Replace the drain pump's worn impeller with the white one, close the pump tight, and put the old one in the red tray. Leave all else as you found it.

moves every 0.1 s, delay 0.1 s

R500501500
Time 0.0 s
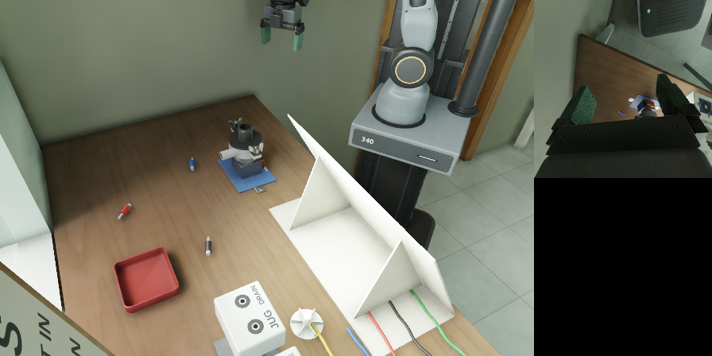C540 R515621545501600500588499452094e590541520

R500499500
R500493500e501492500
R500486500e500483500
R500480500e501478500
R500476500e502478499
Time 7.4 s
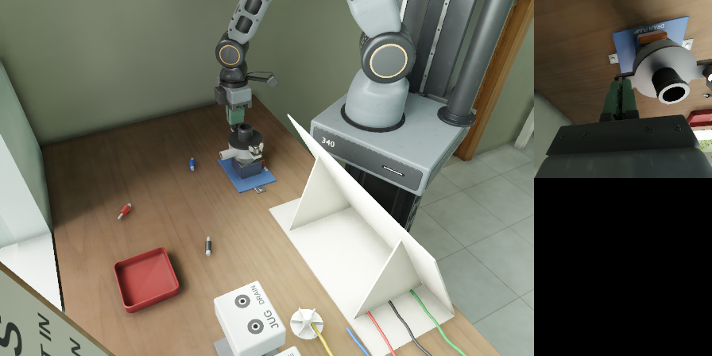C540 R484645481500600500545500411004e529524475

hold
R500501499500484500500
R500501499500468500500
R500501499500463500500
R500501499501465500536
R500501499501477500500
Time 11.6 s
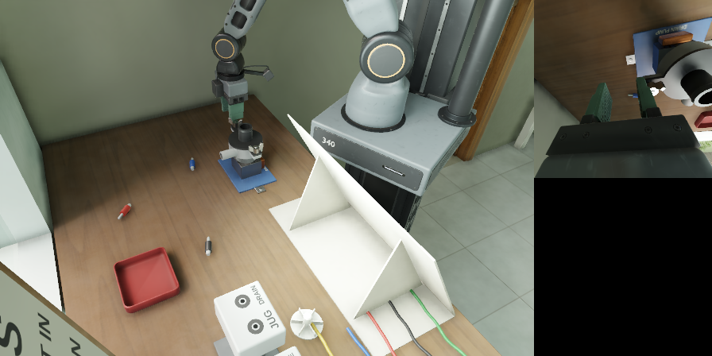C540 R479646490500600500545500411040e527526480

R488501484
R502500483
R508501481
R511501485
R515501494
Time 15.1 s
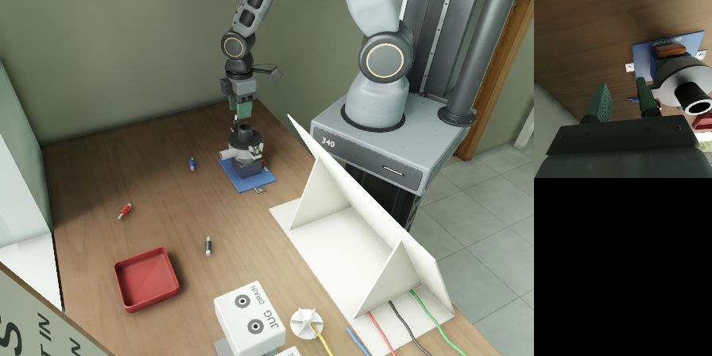C540 R487646492500600500545500411040e530524481

R460501480
R469501480
R489501485
R503500484
R509500481
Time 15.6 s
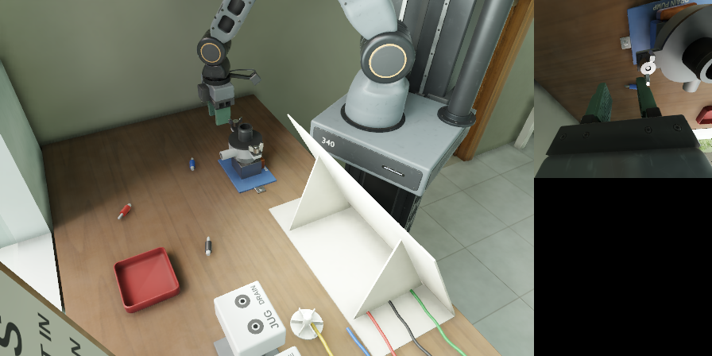C540 R474646484500600500545500411040e523528477

R511501485
R513501493
R517501503
R521501508
R516498505
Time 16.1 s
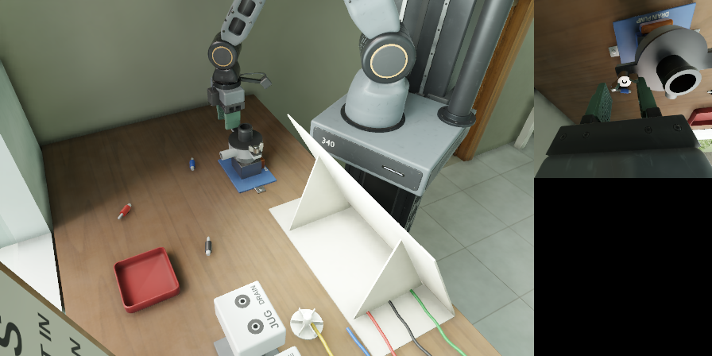C540 R481645481500600500545500411040e527526475

R508496498
hold
hold
R500501500
R500501500500500500460
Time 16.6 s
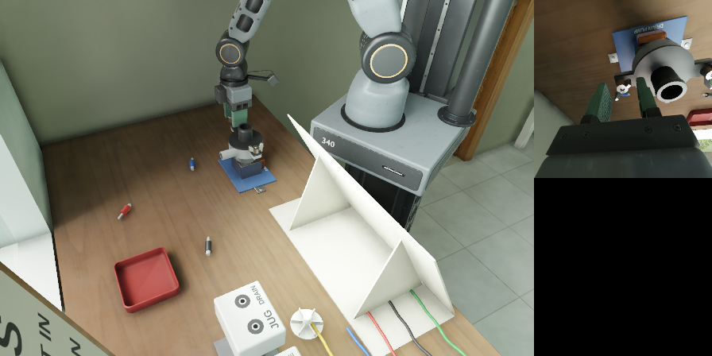C540 R485644481500600500545500411040e530524475

hold
hold
hold
hold
hold
hold
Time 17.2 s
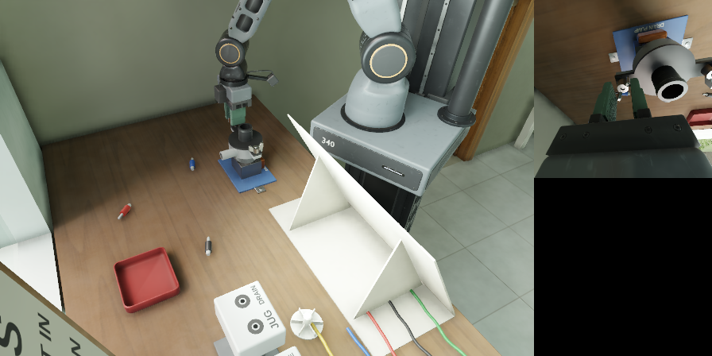C540 R484644481500600500545500411020e530524475

hold
hold
R500501499
R500501499500488500500
R500501499500467500500
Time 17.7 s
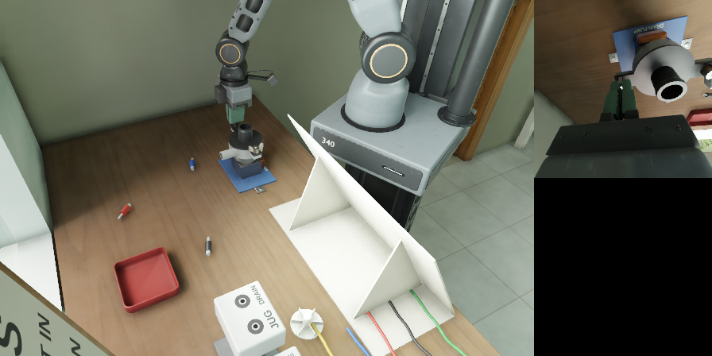C540 R485644481500600500547500412004e530524475

R500501499500453500500
R500501499500448500500
R500500499500459500500
R500499499500480500500
hold
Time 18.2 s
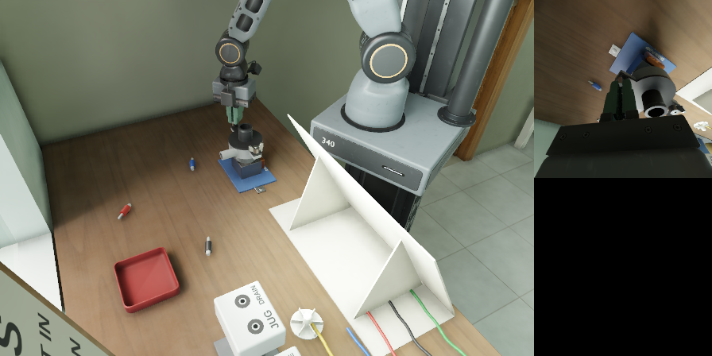C540 R485644481500600500595500469004e530524475

hold
hold
R500491500500502500500
R500483502500505500500
R500486510500509500500
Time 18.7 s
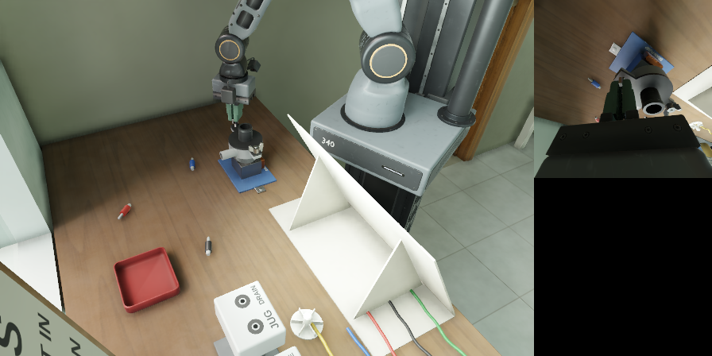C540 R484641481500600500595500468004e532523475

R499494519500512500500
R499503526500514500500
R499510528500516500500
R499516526500517500500
R499521524500517500500
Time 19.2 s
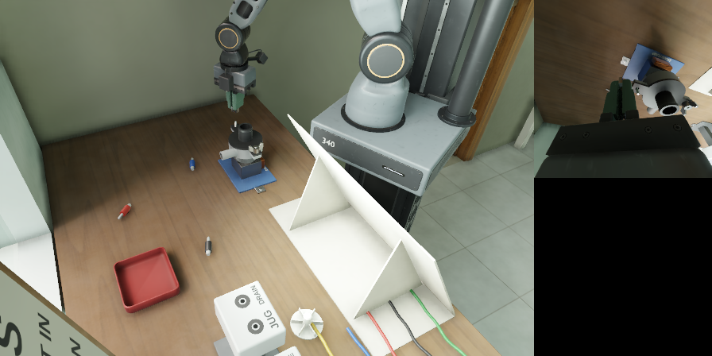C540 R484641492500600500584500445004e533522479

R499525520501516500500
R499527516501516500500
R500528512500517500500
R500530509500517500500
R500531507500516500500
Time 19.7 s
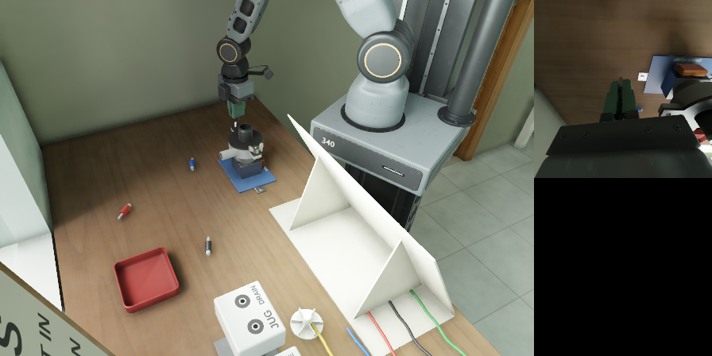C540 R484655502500600500562500421004e523530487

R500531505500515500500
R499531503500511500500
R500529502500505500500
R500521501500502501500
R500513500500500501518
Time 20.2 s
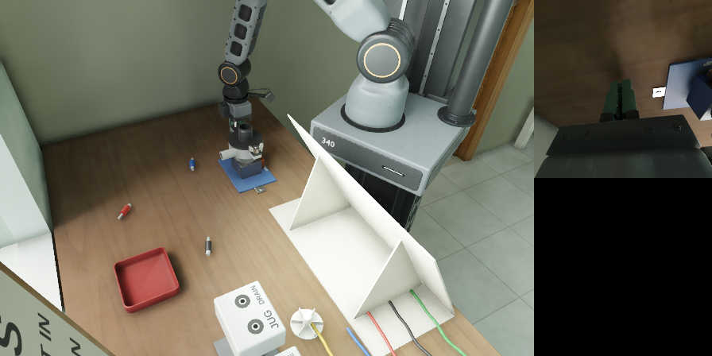C540 R484671504500600500545500411004e513542492

R500506500
R500503500
hold
R500502500
hold
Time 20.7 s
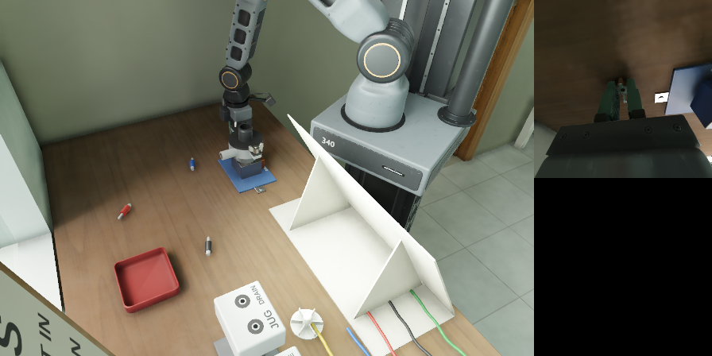C540 R484673504500600500545500411020e511544493

hold
hold
R500486499
R501470497
R503458492
R504453487
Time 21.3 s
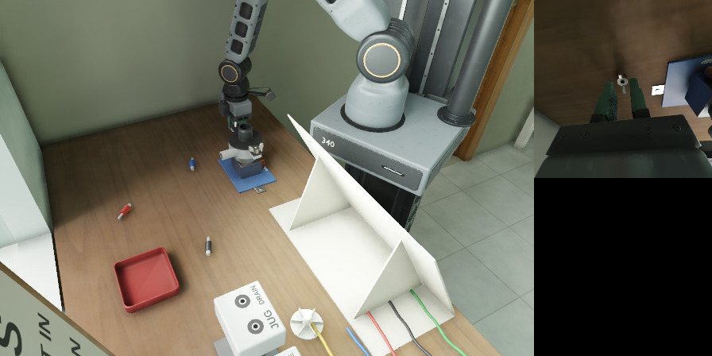C540 R484666503500600500545500411022e515539491

R505454479
R508458471
R510465463
R512472458
R513480453
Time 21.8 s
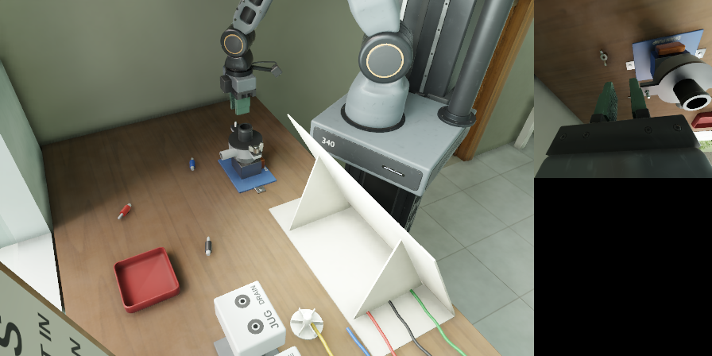C540 R487642490499600500545501411022e533522479

R514487450
R515493448
R514499448
R513511453
R511521461
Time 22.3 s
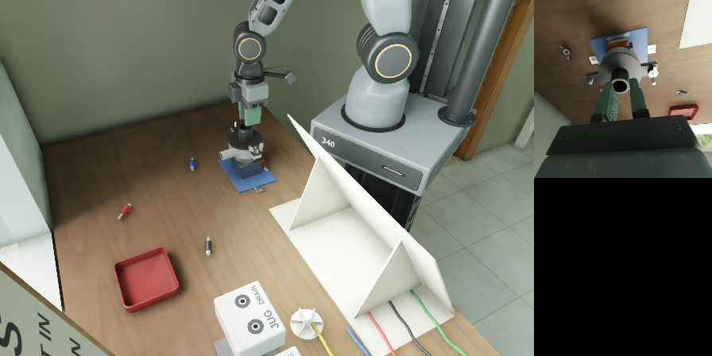C540 R495635464499600501545501411022e545517468

R506524477
R502522490
R501514497
hold
hold
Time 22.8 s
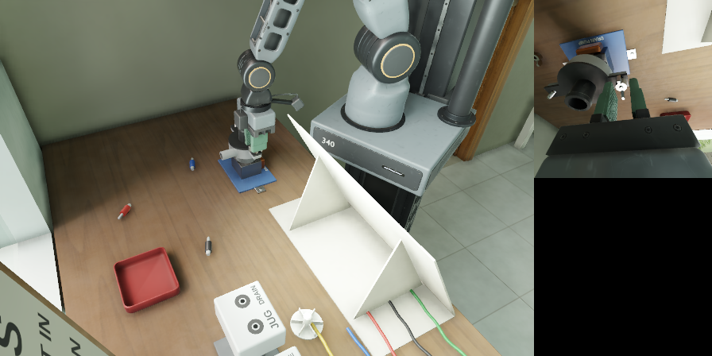C540 R498644453500600500545501411022e537520462

R500501500500500500478
hold
hold
hold
hold
hold
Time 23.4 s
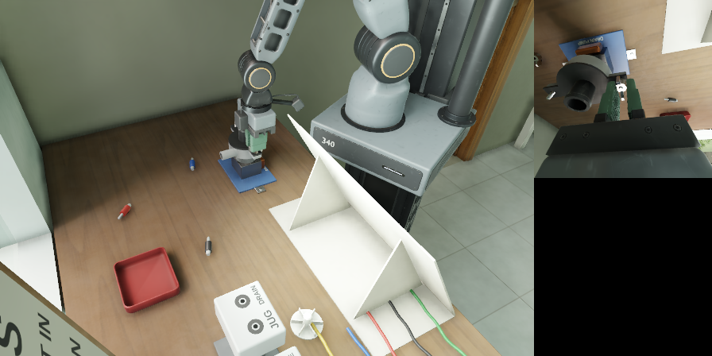C540 R499644453500600500545501411011e537520462

hold
hold
hold
hold
R501502497499484499500
R501502497500468499500
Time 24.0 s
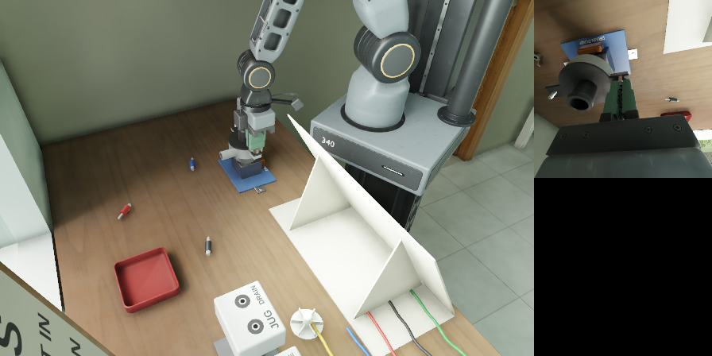C540 R498644453499600501545501411004e537520462

R501502497500463500500
R501502497500465500510
R501502497500478499508
R501502497500492499500
R501502497500498500500
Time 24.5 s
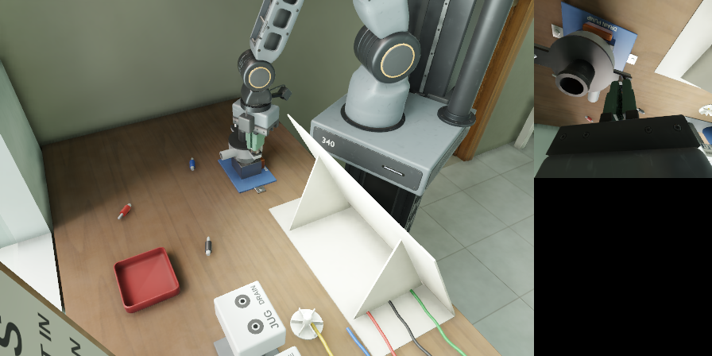C540 R498644453500600500585500448004e537520462

R500501499
hold
R500500501
R500496500
R500491501500502500488
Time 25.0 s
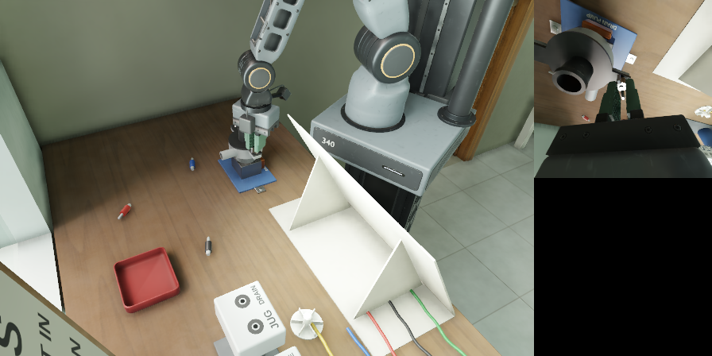C540 R499644453500600500586500450012e537520462

R499493503500508500500
R497499505500515499500
R496502506500518500500
R497502506500519500500
R497501506500519500500
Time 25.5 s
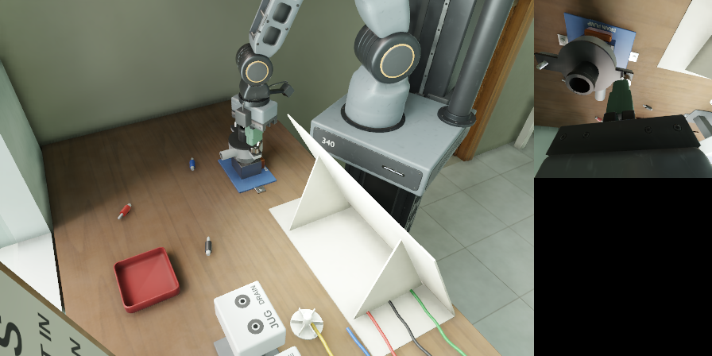C540 R498642455500600500575500434000e539519463

R496501506500518500500
R496501506500518500500
R497503506500517500500
R499510504500511500500
R498515500
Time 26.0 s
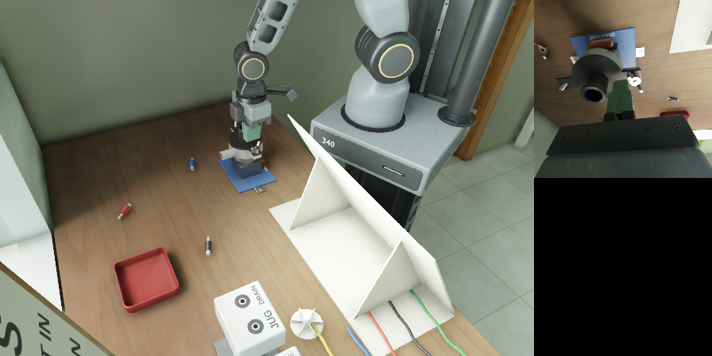C540 R496642458500600500548500412000e538520465

R490511494
R482504489
R485501487
R493501486
R504501479
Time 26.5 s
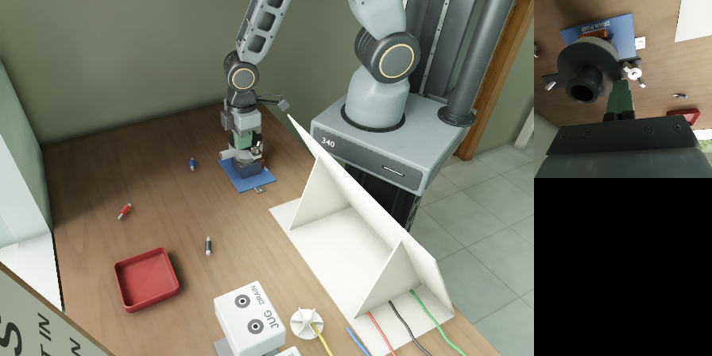C540 R490646454500600500545500411000e531523462

R512501474
R514501480
R515501493
R528501509
R540501520
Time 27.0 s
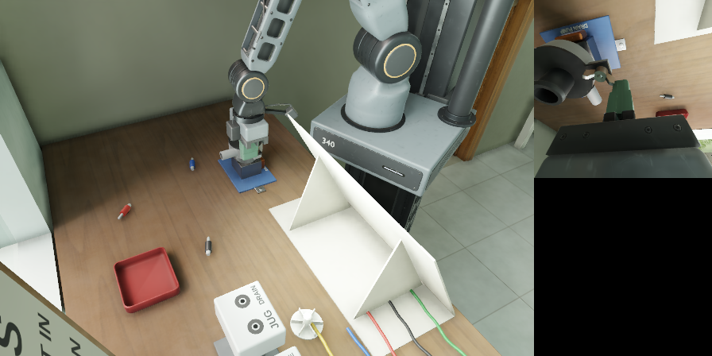C540 R495646445500600501545501411000e534522458

R531501520
R511501516
R496501521
R487501527
R485501520
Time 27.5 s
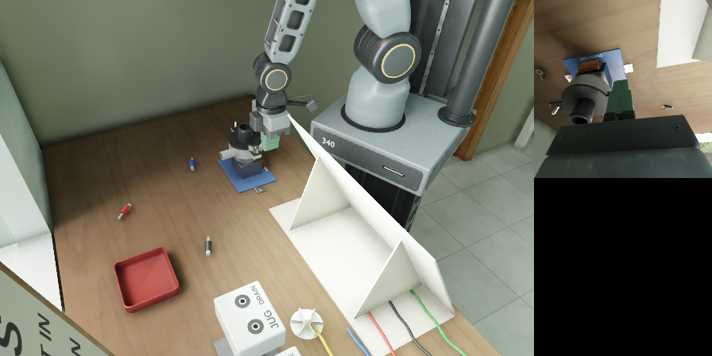C540 R507646454500600500545500411000e540519463

R488501509
R493501502
R497501501
hold
hold
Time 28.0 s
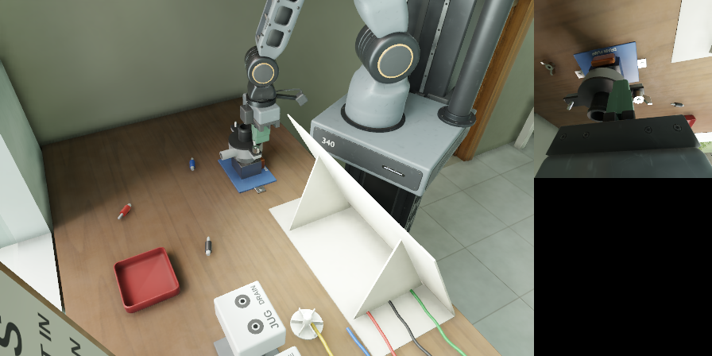C540 R501646461500600500545500411000e537520466

R479501488
R461501479
R468501479
R488501483
R504500479
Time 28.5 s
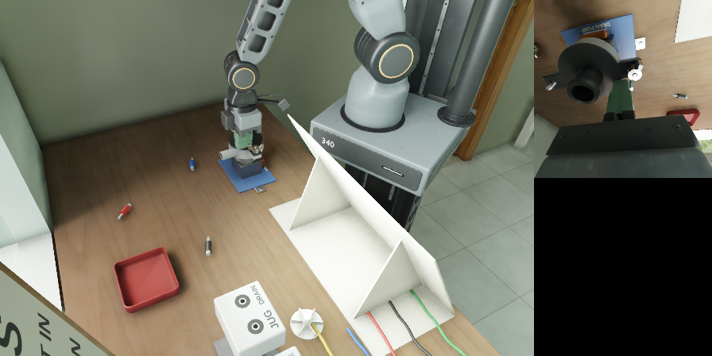C540 R490646454501600501545500411000e531523462

R512501473
R514501480
R515501493
R528501509
R540501520
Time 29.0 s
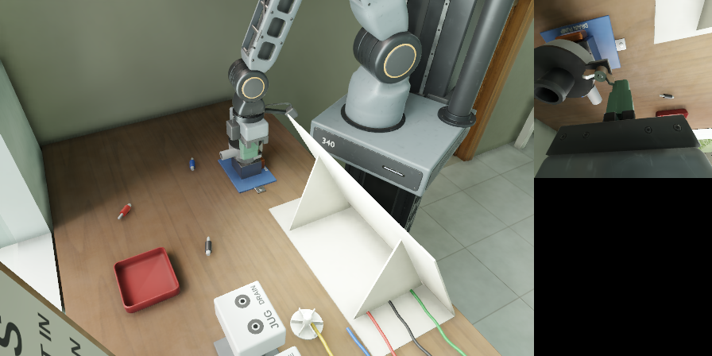C540 R495646445500600501545501411000e534522458

R531501520
R512501516
R496502521
R488501527
R485501521
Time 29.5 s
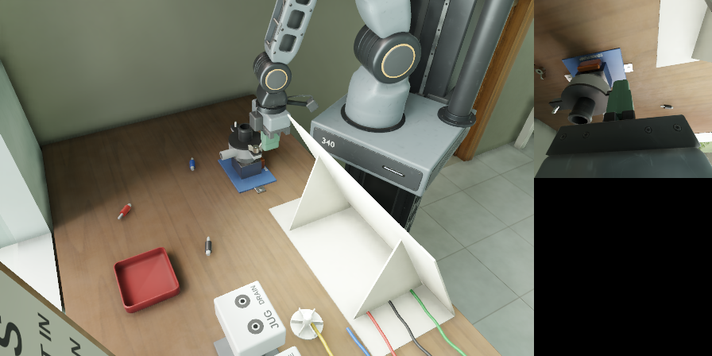C540 R507646455500600500545500411000e540519463

R484501508
R471501492
R460501481
R469501480
R489501483
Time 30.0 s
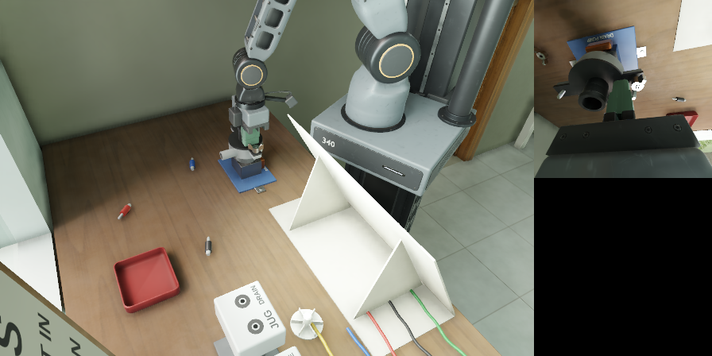C540 R493646456500600500545500411000e533522463

R505501479
R512501473
R514501480
R516501493
R528501509
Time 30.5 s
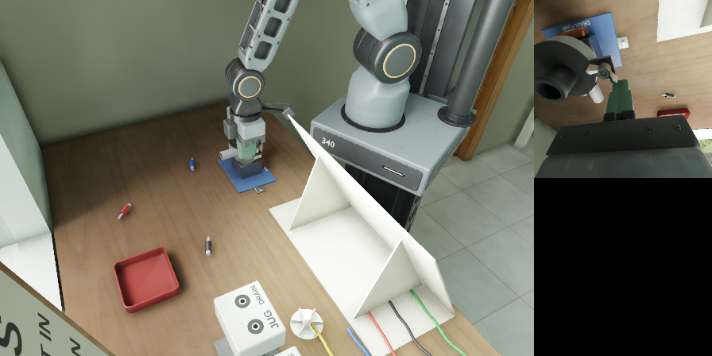C540 R494646445500600501545501411000e533523458

R540501519
R531501520
R512501517
R496501521
R487501527
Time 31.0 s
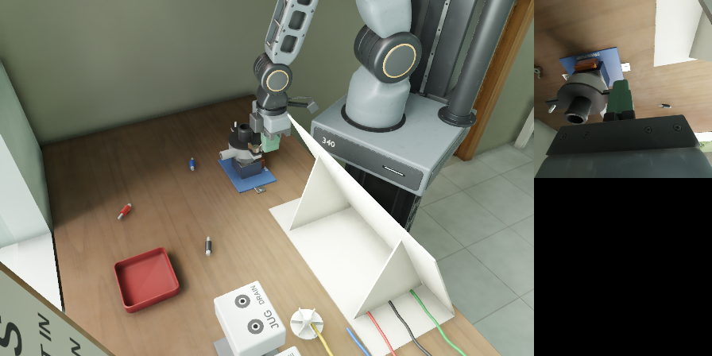C540 R507645453500600500545500411000e540519462

R485501520
R484501508
R471501492
R460501482
R471501485
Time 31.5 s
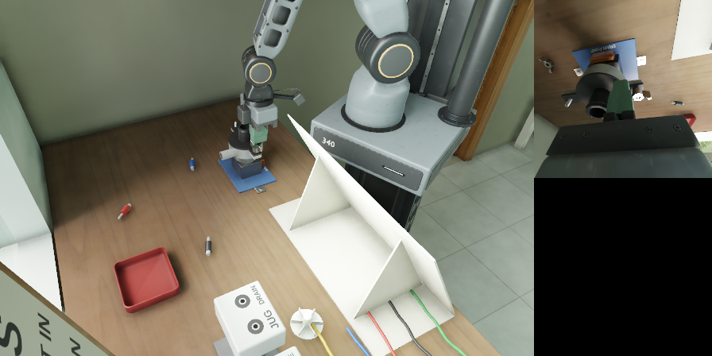C540 R498645459500600500545500411000e535521465

R491501495
hold
R500501500
R499501498
R499501494
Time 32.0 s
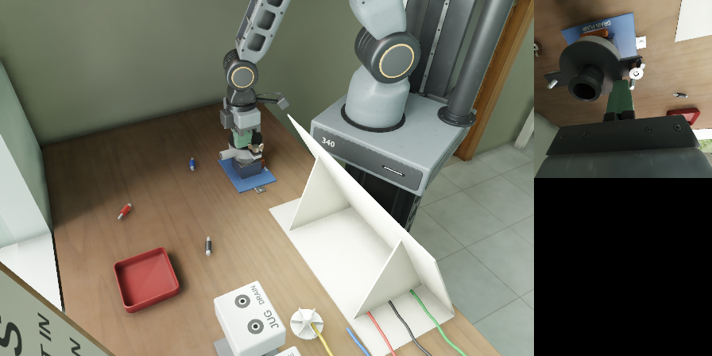C540 R490645455500600500545500411000e532523463

R499501489
R504501479
R511501473
R514501480
R516501493
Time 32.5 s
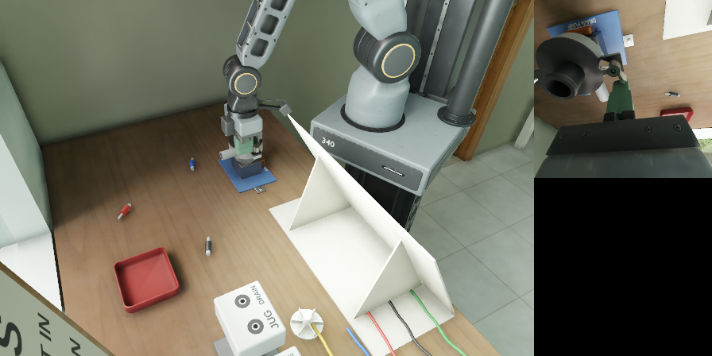C540 R492645447500600501545501411000e533523459

R528501509
R540501520
R531501520
R512502516
R495502521
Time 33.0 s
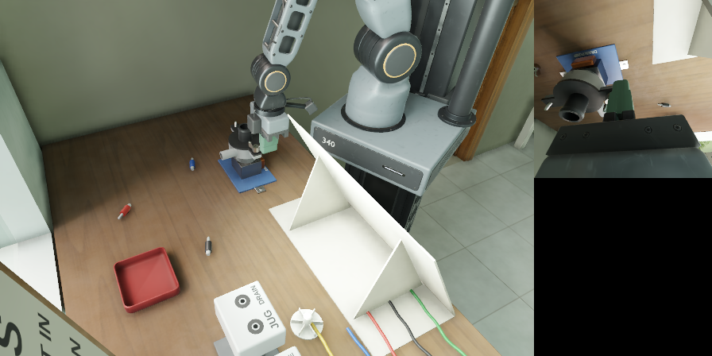C540 R507645451500600500545500411000e540519461

R487501527
R485501520
R486501509
R482501497
R479499491
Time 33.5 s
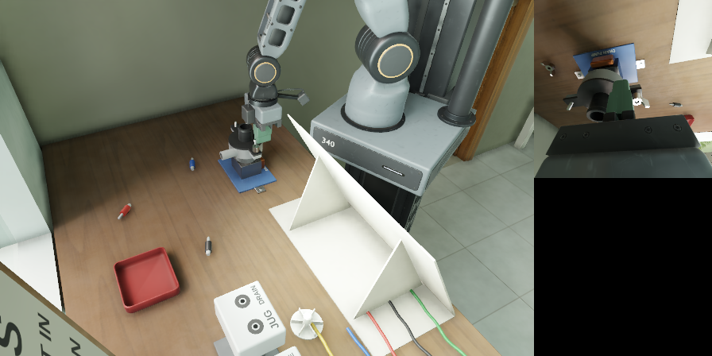C540 R502645461500600500545500411000e538520466

R485493493
R496487496500500500532
R505491489
R509499482
R507502486
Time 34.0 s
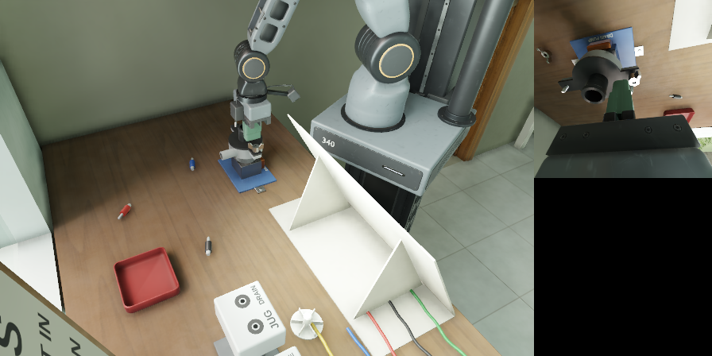C540 R497641456500600500545500411000e539519464

hold
R500506500
R499510501500500500481
R500508500
hold
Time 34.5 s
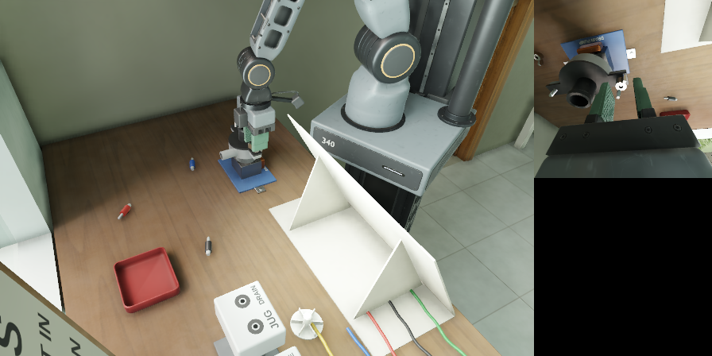C540 R498643453500600501545500411032e538520462

hold
hold
hold
hold
hold
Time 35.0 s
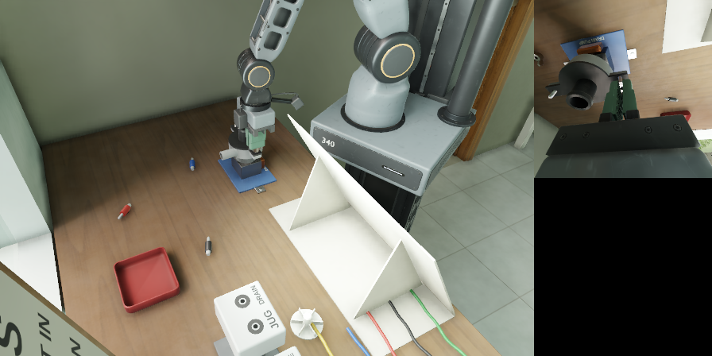C540 R498644453500600501545501411005e537520462

R501501498499496500500
R501501498499478500500
R501501498500458500500
R501501498500449500500
R500501499500451500500
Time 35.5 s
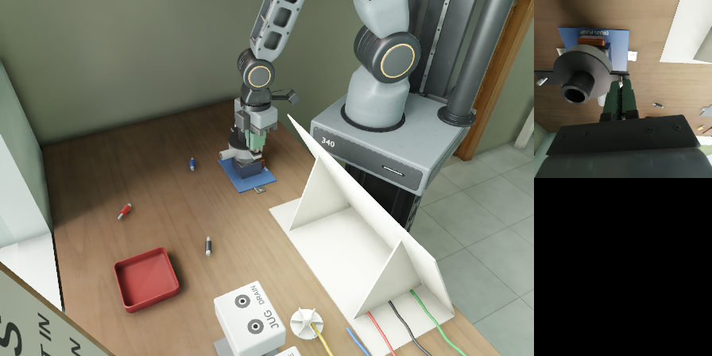C540 R498644453500600500571501430004e538520462

R500500499500469500500
R500499499500489500500
hold
hold
hold
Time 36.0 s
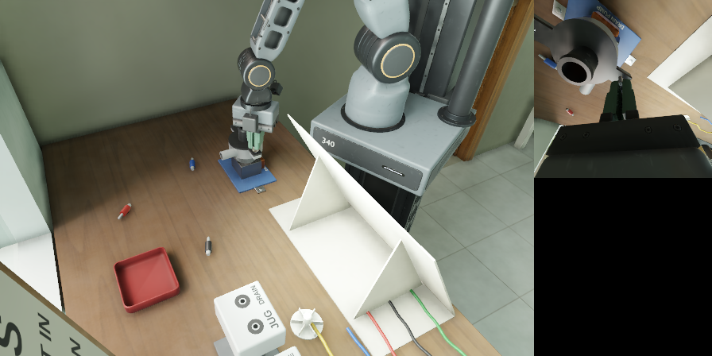C540 R499643453500600500595500470004e538520462

R500490500500501500500
R501481504500504500500
R503481517499508500500
R504488530500511500500
R504496541500514500500
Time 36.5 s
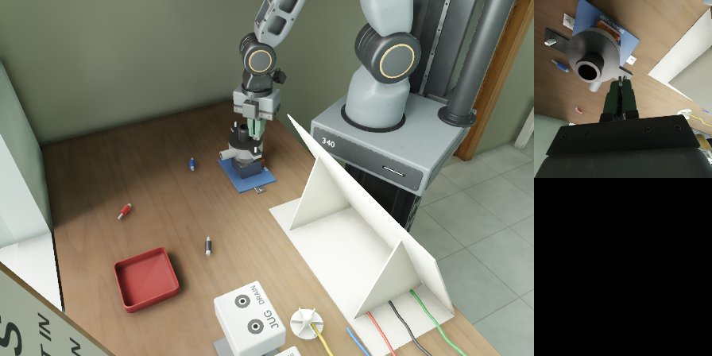C540 R499636458500600500592500462004e545517465

R505503547500516500500
R506508550501517500500
R506513549501517499500
R506519547501517499500
R506524545501517500500
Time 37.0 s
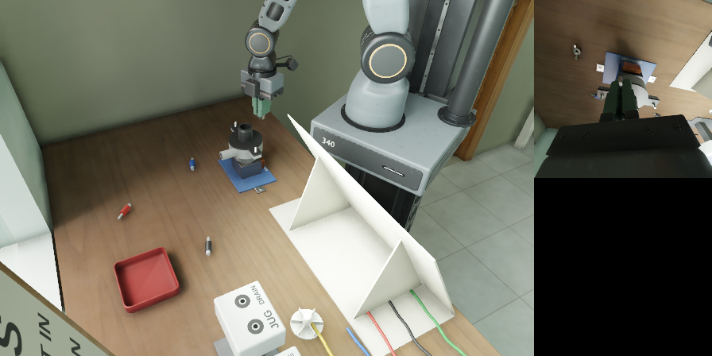C540 R502639483500600499577499436004e545517474

R505530540501516500500
R504537535501516500500
R503543528501517500500
R502546521501516500500
R502544512501511500500
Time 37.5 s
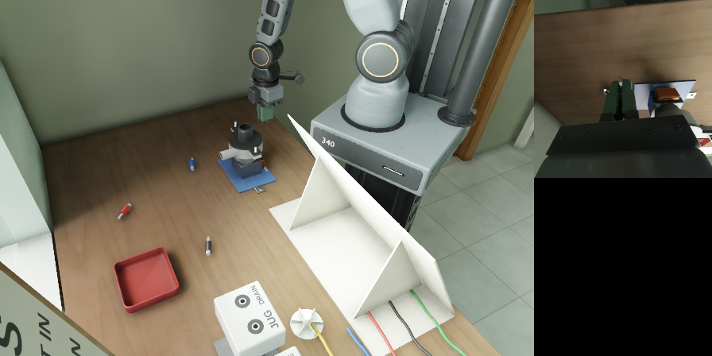C540 R504658502500600500553500415004e530526489

R501539506500507500500
R500527503
R500515501500501501518
R501506500
hold
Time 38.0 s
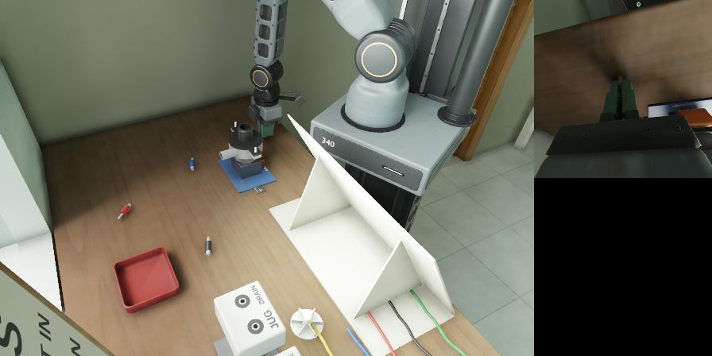C540 R505672505500600500544500410004e517540498

hold
hold
R500502499
hold
hold
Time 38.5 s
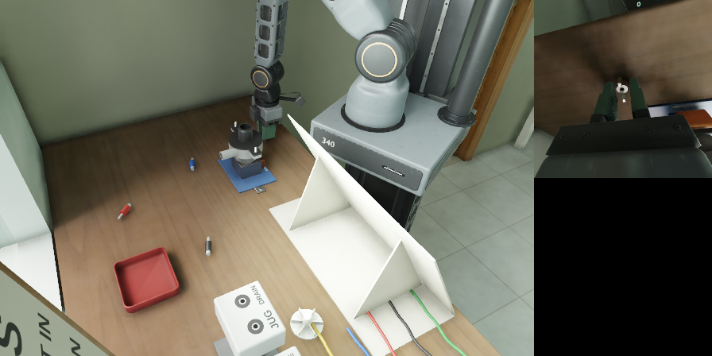C540 R505673504500600500544500410022e517540498

hold
R500488500
R499474499500500500534
R498464495
R497458490
R495457485
